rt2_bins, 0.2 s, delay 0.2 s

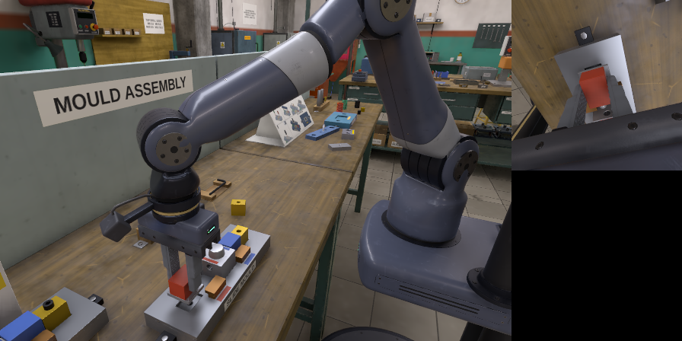R 402 418 82, 0 0 -100, 100 0 0, 29. Base. Camera 147 692 423, 40 -82 -41, -90 -44 1

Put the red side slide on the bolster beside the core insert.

0 128 129 126 128 128 128 255 128 128 128
